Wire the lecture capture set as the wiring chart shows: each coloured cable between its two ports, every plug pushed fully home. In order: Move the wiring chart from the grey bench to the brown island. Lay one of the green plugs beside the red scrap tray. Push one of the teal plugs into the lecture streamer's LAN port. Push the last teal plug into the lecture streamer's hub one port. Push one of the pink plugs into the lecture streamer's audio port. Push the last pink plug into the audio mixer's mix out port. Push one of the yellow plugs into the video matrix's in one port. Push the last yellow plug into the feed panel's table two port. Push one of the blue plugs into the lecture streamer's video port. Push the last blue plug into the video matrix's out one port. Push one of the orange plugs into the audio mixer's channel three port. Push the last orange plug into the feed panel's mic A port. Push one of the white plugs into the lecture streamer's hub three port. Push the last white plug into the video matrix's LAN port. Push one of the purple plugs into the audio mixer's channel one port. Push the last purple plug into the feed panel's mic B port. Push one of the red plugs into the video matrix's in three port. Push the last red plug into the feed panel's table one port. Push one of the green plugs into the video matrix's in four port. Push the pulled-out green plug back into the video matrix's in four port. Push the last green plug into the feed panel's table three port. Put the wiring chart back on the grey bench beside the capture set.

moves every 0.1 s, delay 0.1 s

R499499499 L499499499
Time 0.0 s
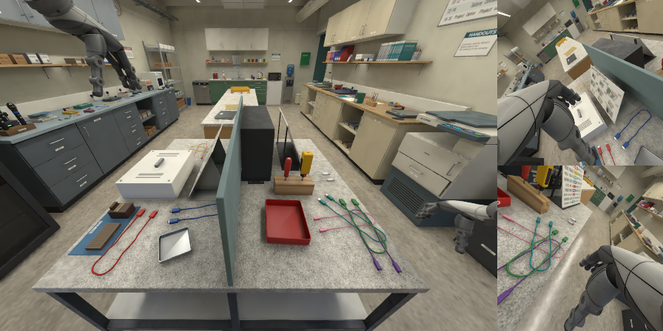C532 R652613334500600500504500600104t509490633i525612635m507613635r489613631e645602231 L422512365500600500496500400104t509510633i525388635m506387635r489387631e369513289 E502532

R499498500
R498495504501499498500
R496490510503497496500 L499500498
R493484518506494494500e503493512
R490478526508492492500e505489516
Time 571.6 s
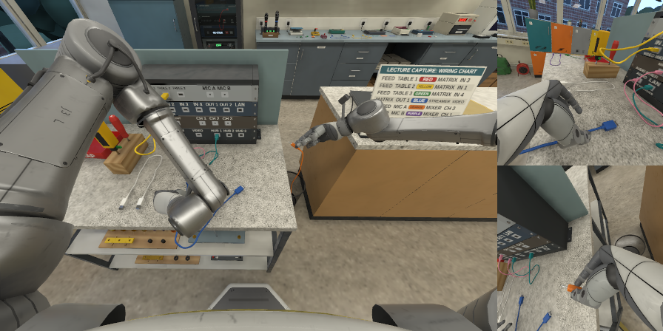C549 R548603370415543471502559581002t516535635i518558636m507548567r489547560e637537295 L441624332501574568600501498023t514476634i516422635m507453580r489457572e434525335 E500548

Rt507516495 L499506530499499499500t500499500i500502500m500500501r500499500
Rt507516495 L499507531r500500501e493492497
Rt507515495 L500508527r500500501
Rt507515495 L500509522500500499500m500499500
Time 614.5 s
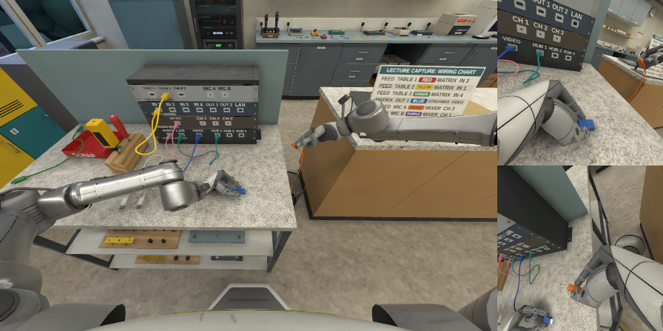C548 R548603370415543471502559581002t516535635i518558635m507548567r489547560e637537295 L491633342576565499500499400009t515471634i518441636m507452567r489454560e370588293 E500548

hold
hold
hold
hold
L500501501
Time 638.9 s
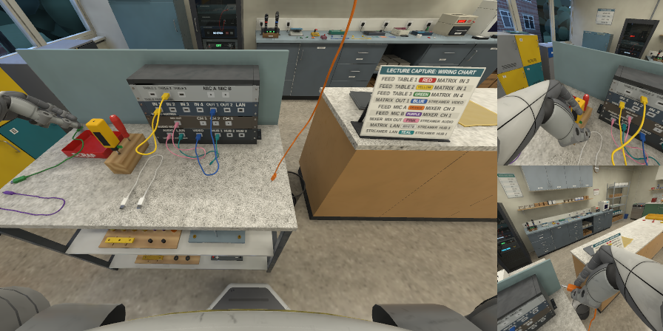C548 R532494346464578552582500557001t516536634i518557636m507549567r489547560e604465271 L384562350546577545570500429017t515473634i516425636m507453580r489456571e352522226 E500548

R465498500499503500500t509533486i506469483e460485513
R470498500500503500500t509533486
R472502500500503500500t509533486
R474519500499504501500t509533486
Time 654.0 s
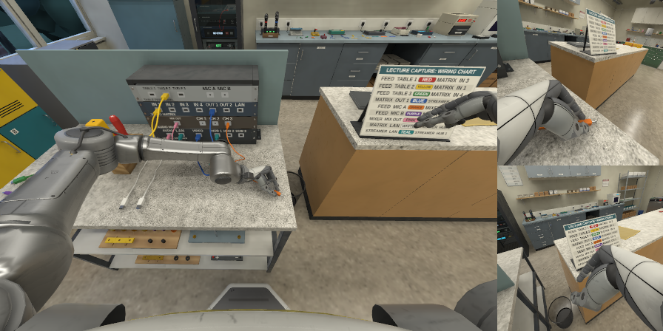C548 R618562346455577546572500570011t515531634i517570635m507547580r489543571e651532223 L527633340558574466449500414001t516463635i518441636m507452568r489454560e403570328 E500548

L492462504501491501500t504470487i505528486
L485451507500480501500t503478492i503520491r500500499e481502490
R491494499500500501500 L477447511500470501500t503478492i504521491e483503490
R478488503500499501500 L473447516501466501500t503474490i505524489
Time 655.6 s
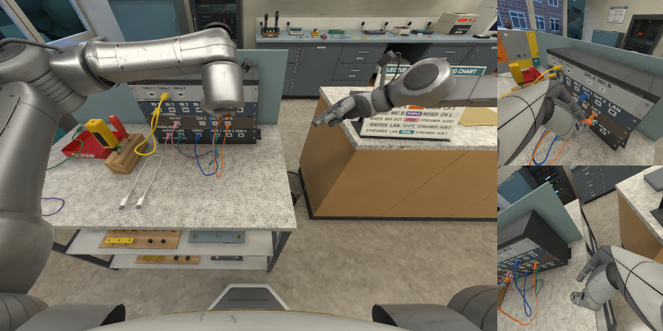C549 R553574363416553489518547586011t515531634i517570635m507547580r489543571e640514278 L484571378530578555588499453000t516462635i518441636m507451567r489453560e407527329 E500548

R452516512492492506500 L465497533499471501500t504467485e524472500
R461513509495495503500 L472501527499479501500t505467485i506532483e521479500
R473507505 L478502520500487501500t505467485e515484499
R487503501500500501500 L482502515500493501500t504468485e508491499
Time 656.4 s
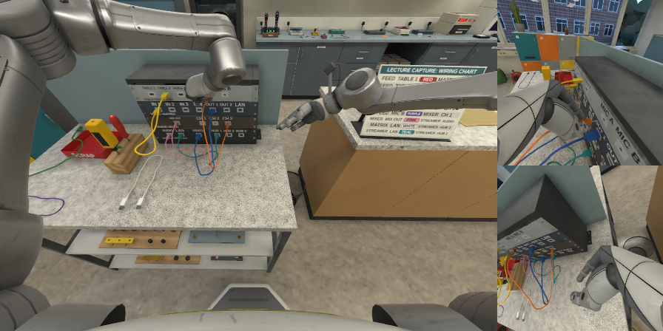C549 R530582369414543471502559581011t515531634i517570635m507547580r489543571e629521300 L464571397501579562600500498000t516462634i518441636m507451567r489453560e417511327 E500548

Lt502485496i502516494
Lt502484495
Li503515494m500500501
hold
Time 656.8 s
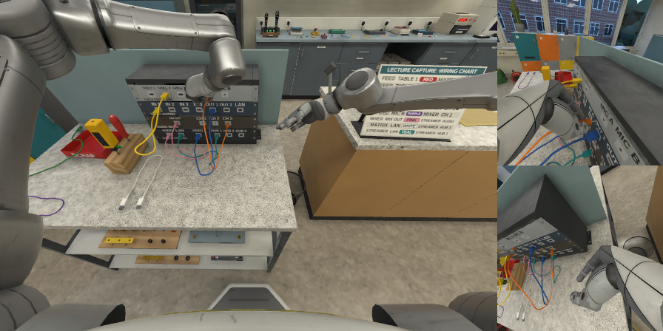C549 R530582369414543471502559581011t515531634i517570635m507547580r489543571e629521300 L464571397502579562600500498001t516463635i517441636m507451567r489453559e417511327 E500548

hold
hold
hold
hold
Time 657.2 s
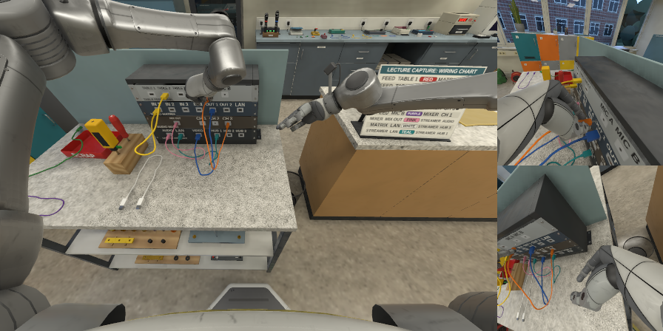C549 R530582369414543471502559581011t515531634i517570635m507547580r489543571e629521300 L464571397502579562600500498001t516463635i518440636m507451568r489453559e417511327 E500548

hold
L500500501
L501500503500499500500
L501500504500498500500
L501500504500498500500
L500499504
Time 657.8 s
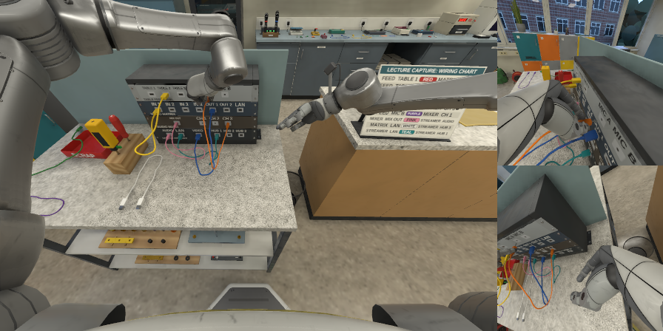C549 R530582369414543471502559581011t515531634i517570635m507547580r489543571e629521300 L465571399500579562600500499001t516463635i518440636m507451568r489453559e419512328 E500548

L499499504500499500500
L499499504
L499500505
hold
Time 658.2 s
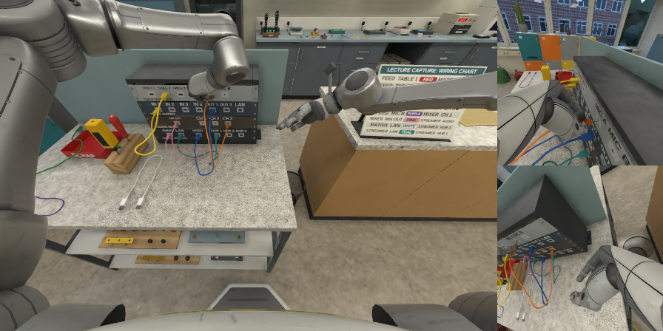C549 R530582369414543471502559581011t515531634i517570635m507547580r489543571e629521300 L465571401499579561600500501001t516463635i518440636m507451568r489453559e420513329 E500548

hold
Lt503481494i502519492r500500501
Lt503484495i502516494
hold
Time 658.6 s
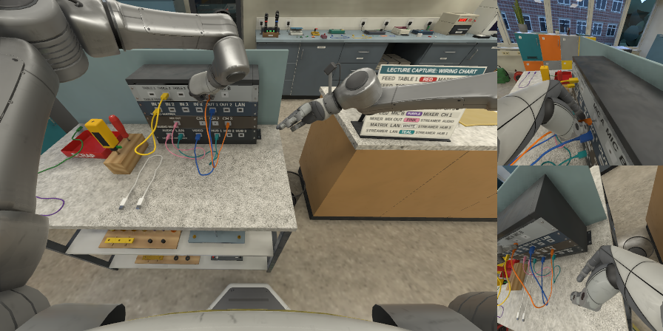C549 R530582369414543471502559581011t515531634i517570635m507547580r489543571e629521300 L465571402500579561600500501001t516463635i517440636m507451568r489453560e420513329 E500548

hold
L499499501
L499499503
L499500504t503482494i503518492
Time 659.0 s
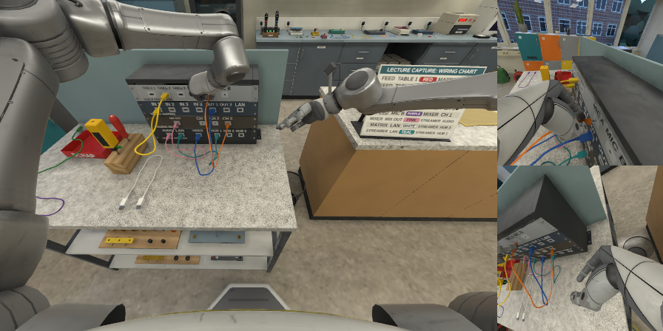C549 R530582369414543471502559581011t515531634i517570635m507547580r489543571e629521300 L465571402500579561600500501001t516463635i518440636m507451568r489453560e421513329 E500548

L498501505t503479493i503521491
L499501506t504476491i504524489
L500499506t504473489i502527486
L500500507t505470487i500529484
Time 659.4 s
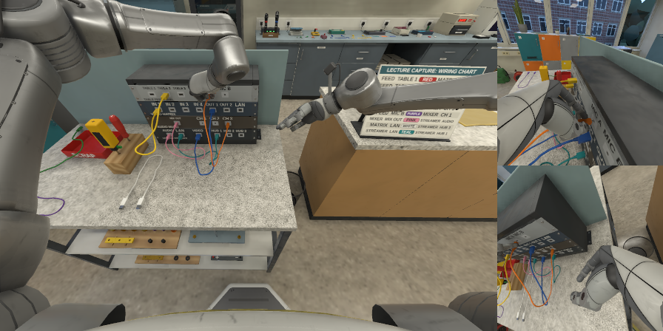C548 R530582369414543471502559581011t515531634i517570635m507547580r489543571e629521300 L465571404499579561600500501000t516463635i524441636m507451568r489453560e421513330 E500548

L499502507t506467485i505531483
L497503506t506466485
L497504506t506467486
L498502506t506467486
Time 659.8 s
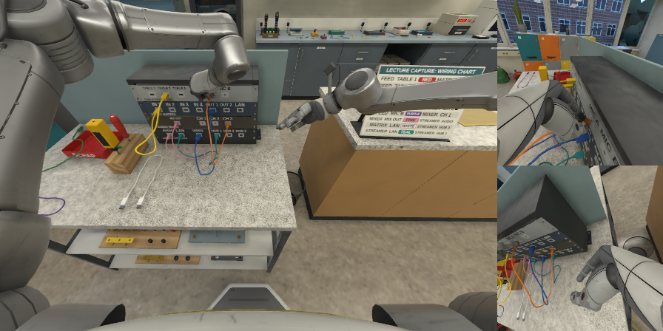C548 R530581370414543471502558581011t515531634i517570635m507547580r489543571e629522301 L465571405500579561600500500000t516463635i518441635m507451568r489453560e422514331 E500548

L498499505
L498500504t506466485
L497502502
hold
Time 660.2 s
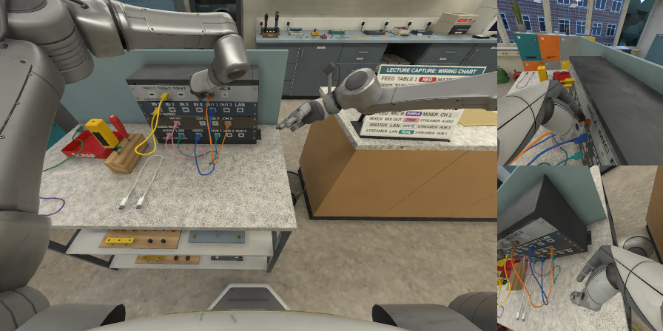C548 R530582369414543471502559581011t515531634i517570635m507547580r489543571e629522300 L465571406500579561600500500000t516463635i518441635m507451568r489453560e422513330 E500548

L498501502
hold
hold
L499500501t503482494i503516493
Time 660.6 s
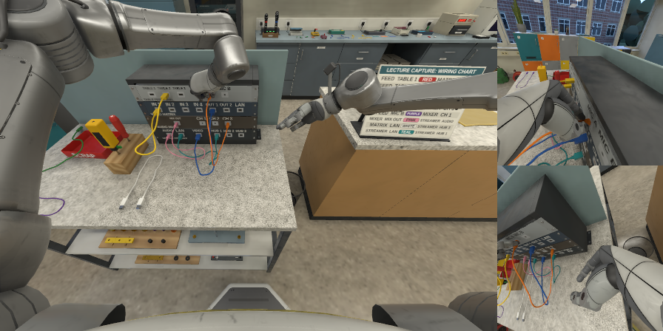C548 R530582369414543471502559581011t515531634i517570635m507547580r489543571e629521300 L465571406500579561600500500000t516463635i518441635m507451568r489453560e422514330 E500548

L499500500t500499500i500501500
L499500499t500501500i500499500
L498498497
L497489486t500500499i500500499
L493479472499500500500t500500499i500500499
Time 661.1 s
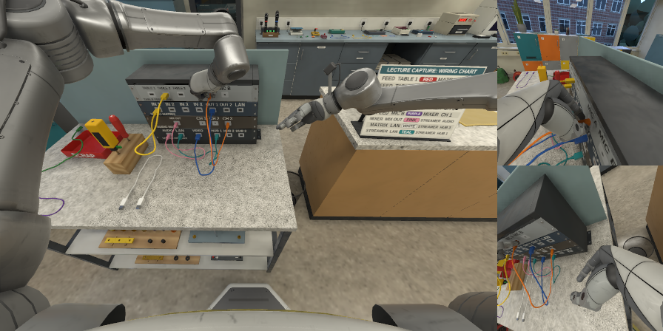C549 R530582369414543471502559581011t515531634i517570635m507547580r489543571e629521299 L465571405500579561600500501004t516465635i517439636m507451568r489453560e421512329 E500548

L484477457496500500500t499504500i499495500m500500501e480472482
L475484448493500500500t499506500i499491501m500499504r500502505e475467476
L468495445492499500500t499504500i499491501m500502507r500503507e470473474
L464505446491499500500t500499500i499497500m500504506r500503507e465486476
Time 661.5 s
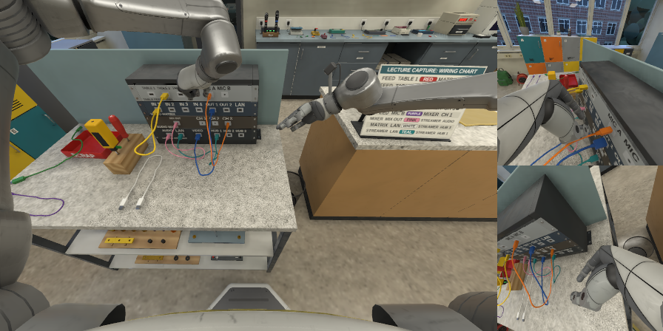C549 R530581369414543471502559581011t515531634i517570635m507547580r489543571e629521299 L459564390500581558600500500009t515468635i517435635m507451569r489454561e413503322 E500548

L461513448490499500500t500501500i499497500m500502505r500501506e464492477
L460517448490499500500t500504500i500495500m500500505e466491475
L461519449491499500500e466496475
L461520449491499500500i500496500r500500501e464504475
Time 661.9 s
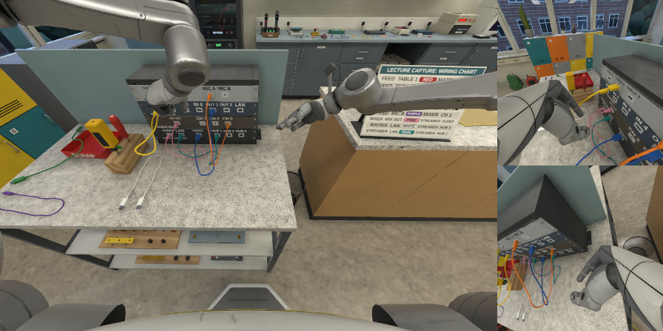C549 R530582369414543471502559581011t515531634i517570635m507547580r489543571e629522300 L444568368500587549600500500013t515470634i516429636m507453577r489457570e398497311 E500548

L461523450490499500500m500500501e464510476
L461526452490499500500e463511475
L461528454491500500500
L462530454491500500500
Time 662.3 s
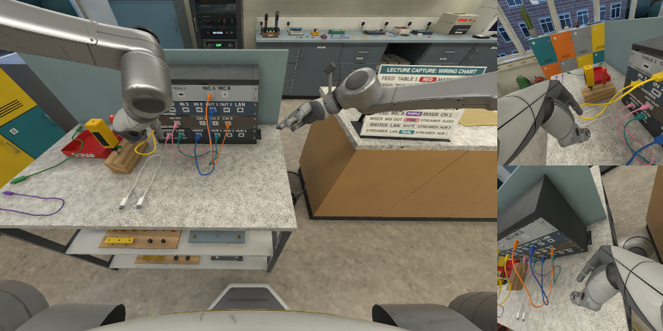C549 R530581369414543471502559581011t515531634i517570635m507547580r489543571e629521300 L428578349500592539600500501018t515473634i516426636m507453580r489457571e383499301 E500548

L463533455491499500500
L465535457491499500500
L468538461491499500500
L473540467492499500500e484518486
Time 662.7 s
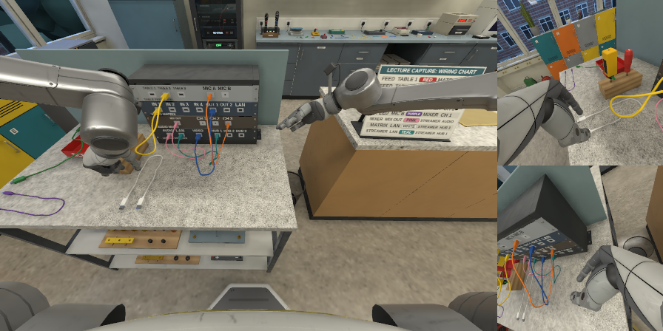C548 R530582369414543471502559581011t515531634i517570635m507547580r489543571e630522300 L411594328500596526600500501018t515473634i516426636m507453580r489457571e366509287 E500548

L481539476493500500500e492515497
L488535484495500500500
L494529491
L497522495
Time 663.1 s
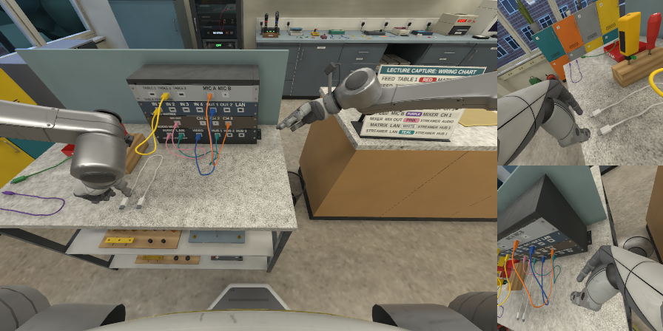C548 R530582369414543471502559581011t515531634i517570635m507547580r489543571e630521300 L404608320500598518600500501018t515473634i516426636m507453580r489457571e364514286 E500548

L499512497
hold
hold
hold
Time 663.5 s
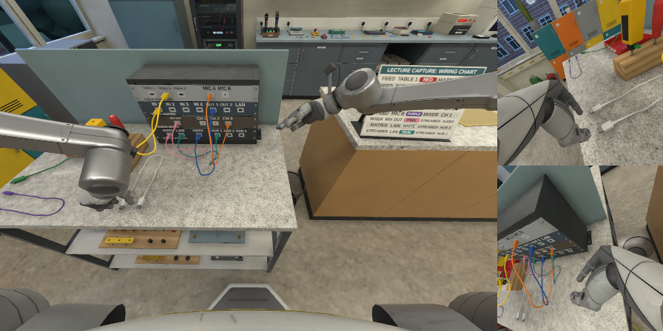C549 R530582369414543471502559581011t515531634i517570635m507547580r489543571e630521300 L403614319500598518600500501018t515473634i516426636m507453580r489457571e364517288 E500548

hold
hold
hold
L501500500
hold
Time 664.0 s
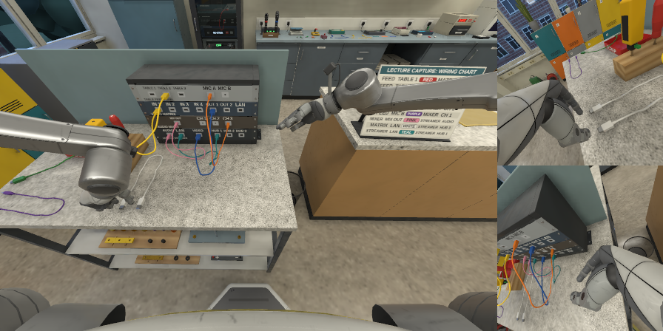C549 R530582369414543471502559581011t515531634i517570635m507547580r489543571e630521300 L403614319500598518600500501018t515473634i516426636m507453580r489457571e364517289 E500548

hold
L500499499
hold
L500503504
L500511513499500500500
L499519519499501500500
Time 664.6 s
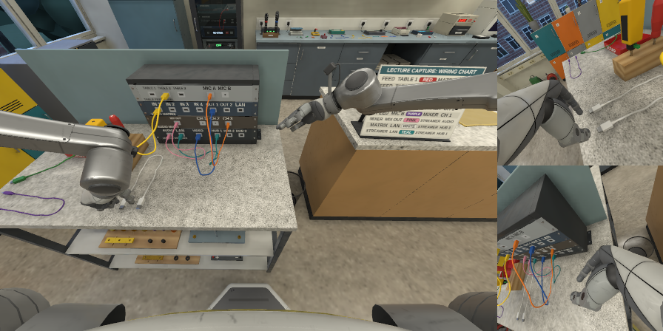C548 R530582369414543471502559581011t515531634i517570635m507547580r489543571e630522300 L403615320500598518600500502018t515473634i516426636m507453580r489457571e364517289 E500548

L499524519
L500524515
L500521510e510511518
L500518506
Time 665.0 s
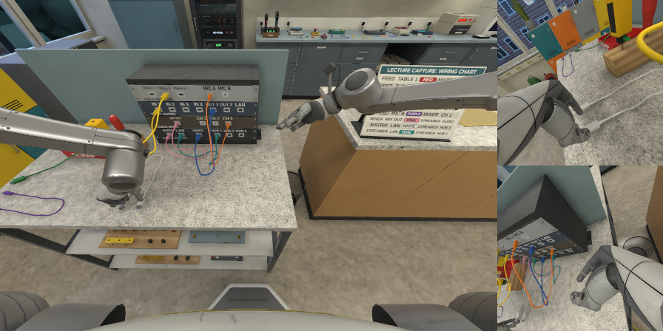C549 R530582369414543471502559581011t515531634i517570635m507547580r489543571e630521300 L403624327500599516600500501018t515473634i516426636m507453580r489457571e368522296 E500548

L500515503
L500513502
L500511501
L500508500
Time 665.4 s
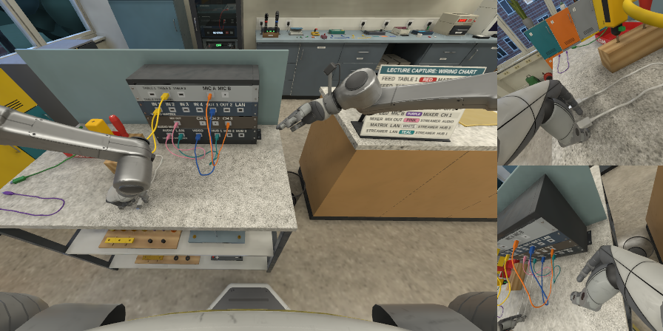C549 R530582369414543471502559581011t515531634i517570635m507547580r489543571e630521300 L403632330500599517600500501018t515473634i516426636m507453580r489457571e370527302 E500548

hold
Lt501498500i500502500
L500502499500500501500t501495500i500505500
hold
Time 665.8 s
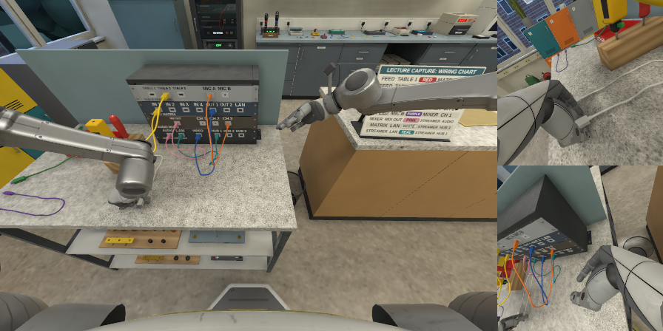C548 R530582369414543471502559581011t515531634i517570635m507547580r489543571e629522300 L403633330500599517600500501017t515473634i516425636m507453580r489457571e370527302 E500548

Lt501495500i500506500
L498502499500500500500t501495500i500506500
Lt501494500i500506500
L498502499t501493500i501506500
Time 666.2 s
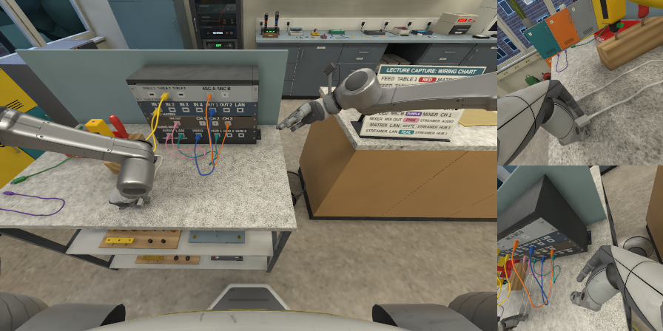C548 R530582369414543471502559581011t515531634i517570635m507547580r489543571e629522300 L403633330500599517600500500012t515471635i517433636m507453580r489457571e370527302 E500548

Lt502492500i501506500
Lt502491499i501506500
Lt502489499i501506500
Lt501492498i500504499
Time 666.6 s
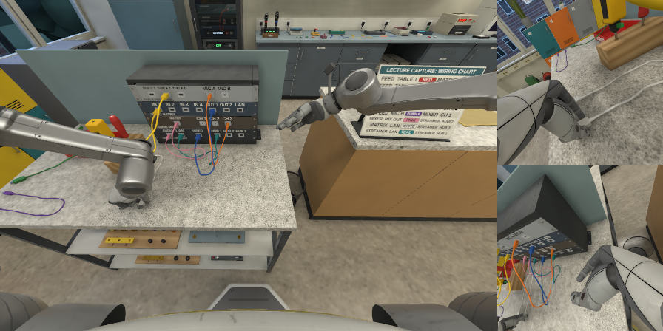C548 R530582369414543471502559581011t515531634i517570635m507547580r489543571e629522300 L403633330501599517600499500008t515470636i517439636m507453580r489457571e370527302 E500548

Lt502487497i501508497
Lt502480494i502514494m500500497r500500497
Lt503476492i503518492
Lt503476493i503517493m500500496r500500497
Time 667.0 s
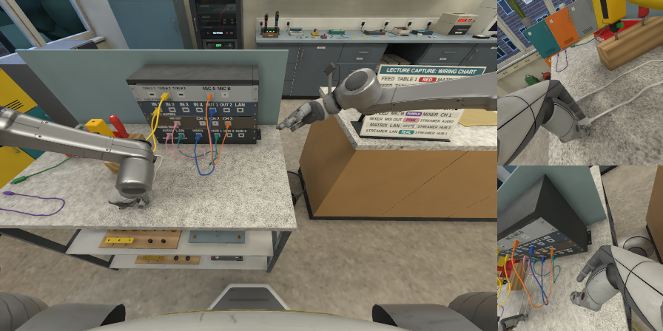C548 R530582369414543471502559581011t515531634i517570635m507547580r489543571e629522300 L403633330501599517600499500005t515468635i518441636m507453578r489457569e370527302 E500548

Lt502476493m500500497r500500497
Lt502477493m500500497r500500497
Lt502477493m500500497r500500497
Lt502477493m500500497r500499497
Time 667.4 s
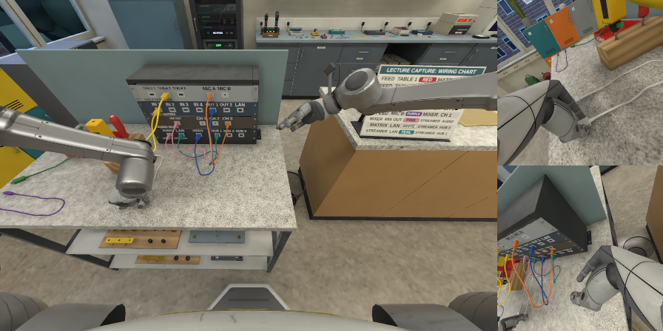C548 R530582369414543471502559581011t515531634i517570635m507547580r489543571e629522300 L403633330500599517600499500005t515468635i518441636m507453574r489457566e370527302 E500548

Lt502477493m500500497r500499497
Lt502477493m500500497r500499497
Lt502477493m500500497r500499498
Lt502477493m500499497r500499498
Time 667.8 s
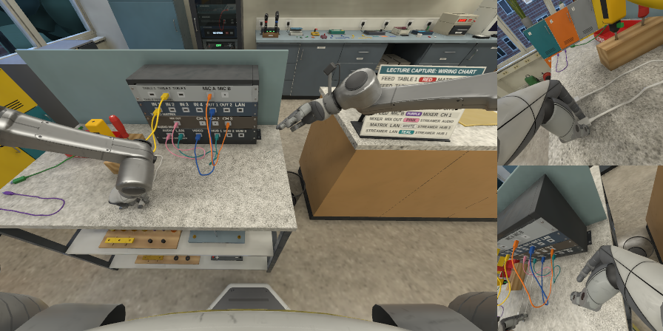C548 R530582369414543471502559581011t515531634i517570635m507547580r489543571e629522300 L403633330500599517600499500005t515468635i518441636m507453571r489455562e370527302 E500548

Lt502477493r500499499
Lt502477493r500499499
R501497499 L500502498t503473491i504521491
R510487496 L508501495t504463485i506530485
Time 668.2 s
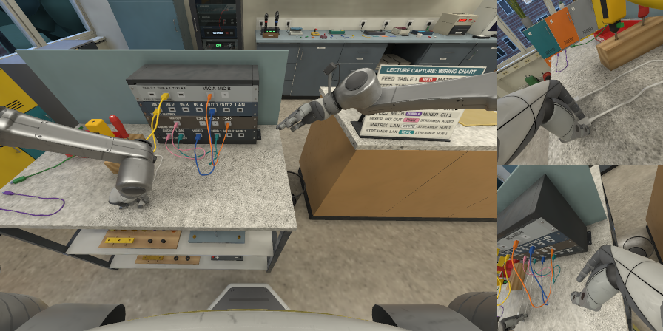C548 R530582369414543471502559581011t515531634i517570635m507547580r489543571e629522300 L403633330500599517600500500005t515468635i518441636m507452568r489454560e370527302 E500548

R522477493502502499500 L519499492t504463485i506531484
R539474488506506496500 L530497488t504465485i507534482
R553476483511510494500 L537495487t504465486
R561480480513513493500 L542494487t503472490i505527487e532507532
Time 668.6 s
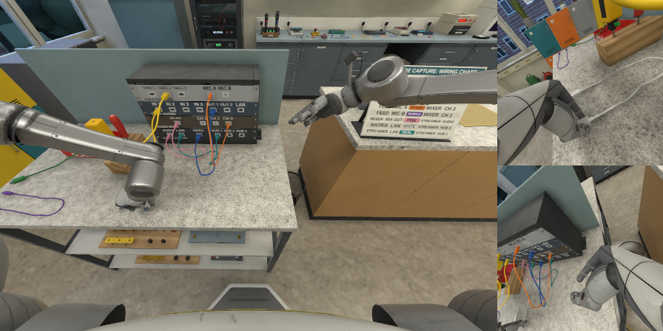C549 R545572365415549482512551585011t515531634i517570635m507547580r489543571e638515285 L414632326500599517600500500004t516466635i518440636m507452568r489454560e377530310 E500548

R562484480513514491500 L545495489t502477493i504522491m500499499r500499500
R561487480511514490500 L546497492t502474491i505525489
R561489481510514489500 L546498495499499500500t503470489i506528487
R561490481510514488500 L546499497500497500500t503467487i506531484
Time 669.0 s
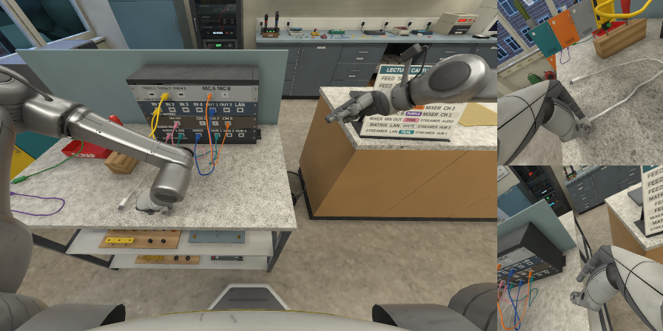C548 R567568359419559506532536588011t515531634i517570635m507547580r489543571e645513265 L430631323499599517600501501004t516466635i517440636m507451567r489453560e389533320 E500548

R561490481510515487500 L546500498500495500500t504465485i507534482
R560490480509516486500 L546500498500493499500t504465485
R559491481507516485500 L546500499500492499500t504465485e544513518
R556491482506515486500 L546500500500492499500t503465485i506533482e548502517
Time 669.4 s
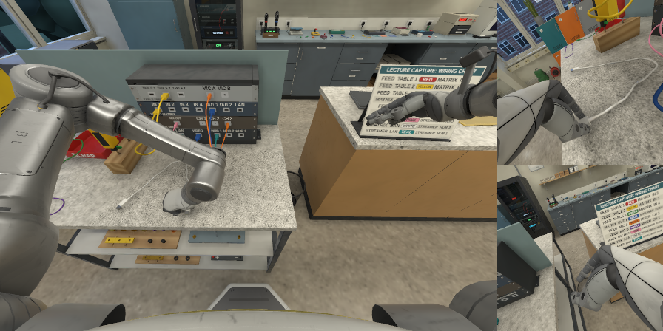C548 R596564352438571534559513580011t515531634i517570635m507547580r489543571e651521236 L452630322497599517599501511004t516466635i518440636m507451567r489453560e411540333 E500548

R551492484505514487500e502520468 L546500501500492499500t503465485e551497515
R545493487503510490500e501519475 L546499501500490499500t503465485e547501511
R537495489501507493500e500517482 L545501501500489499500t503465485i506533482
R521496493 L545500503500488499500t503465485
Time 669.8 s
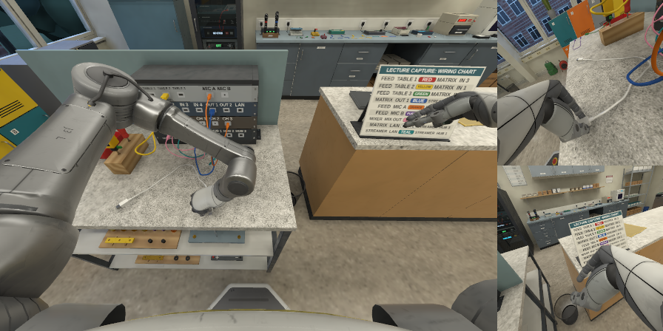C548 R614562347453576545570501571011t515531634i517570635m507547580r489543571e651528225 L469631322495599516597501523004t516465635i518440636m507451567r489453560e427540337 E500548

R506498497 L545501504500488499500t503465485
L545501506500487499500t503465485e541506501
L545500508500485499500t503465485e543499499
L544500511501484499500t503465485e538503498
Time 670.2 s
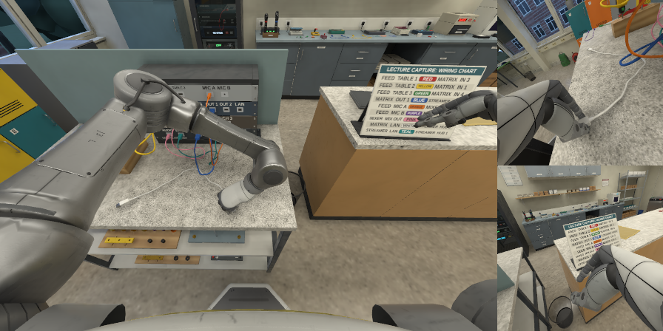C548 R618561346455577546572500570011t515531634i517570635m507547580r489543571e651529222 L489630324492599515592501540004t516466635i518440636m507451567r489453560e444544338 E500548

L544501513501483499500t503465485e534511497
L541503513501483499500t503465485
L538503514501483499500t503465485
L533502513501484499500t503465485
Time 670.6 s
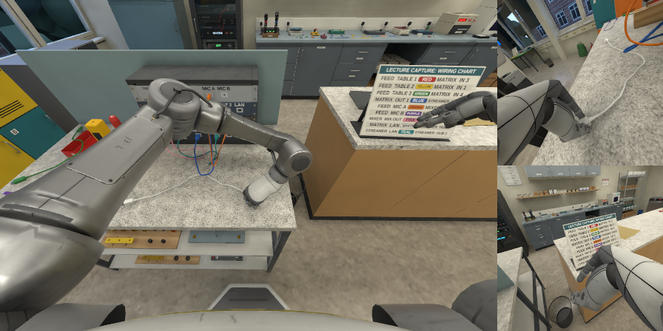C548 R618562346455577546572500570011t515531634i517570635m507547580r489543571e650529222 L507632329488598513579502561004t516466635i518440636m507451567r489453560e459548337 E500548

L528502512501485499500t503465485
L522502511501487499500t503465485
L518502509501489499500t503465485
L514502508501491498500t503466486
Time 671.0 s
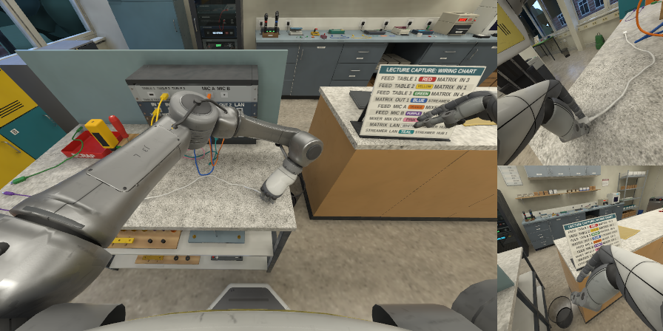C548 R618562346455577546572500570011t515531634i517570635m507547580r489543571e650529222 L519633334485598510563502578004t516465635i518440636m507451567r489453560e470554334 E500548

L511502507501493499500t503466486
L505502505501496499500t503467486i507534482
Lt503467486
Lt502467486
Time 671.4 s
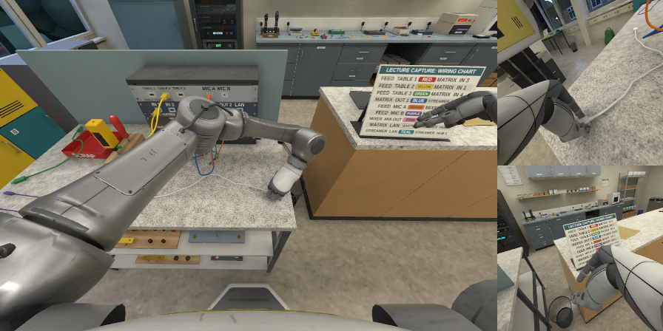C548 R618562346455577546572500570011t515531634i517570635m507547580r489543571e650529222 L523633336485599509557501582003t516465635i517440636m507451567r489453560e472556333 E500548

Lt502467486
Lt502467486
Lt501474491i505527488
Lt500491498i501510497
Lt500501500i500499500
hold
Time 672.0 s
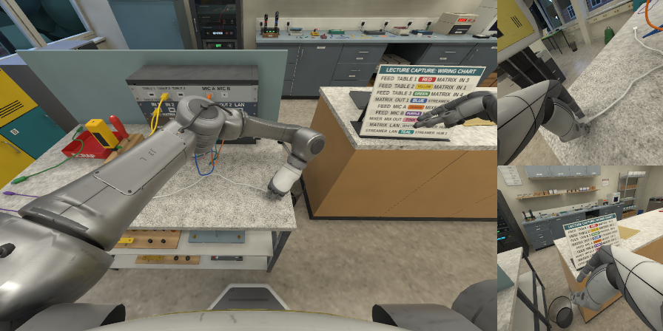C548 R618562346455577546572500570011t515531634i517570635m507547580r489543571e651529222 L523633336486599509557500582005t516465635i517439637m507451567r489453560e472556333 E500548

Lt500501500
Lt500501500i500500499
Lt500504500i500498499
Lt499507500i499493499m500502503r500502503
